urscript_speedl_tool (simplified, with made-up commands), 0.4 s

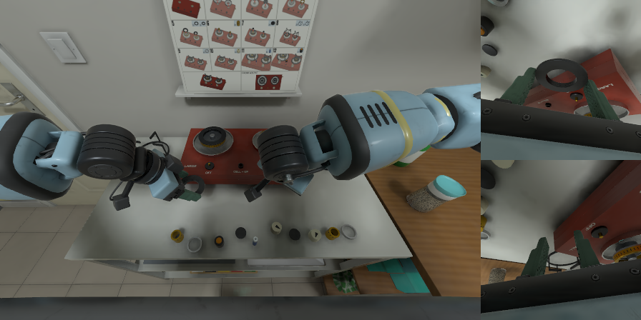R 126 381 247, 29 90 34, -75 -1 67, 40. L -140 386 235, 36 90 25, -56 0 83, 76. Base. Head 0 50. Camera 485, 0 76 64, 100 0 0

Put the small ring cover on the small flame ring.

right: speedl(in_tool([0.008, -0.202, 0.035, 0.32, -0.01, 0.62]), a=5)
right: rq_move(162)
left: speedl(in_tool([-0.220, 0.016, 0.055, -0.23, 0.01, -0.44]), a=5)
left: rq_move(95)
set_base([0.000, 0.000, 0.000])
set_head([0.00, 0.00])
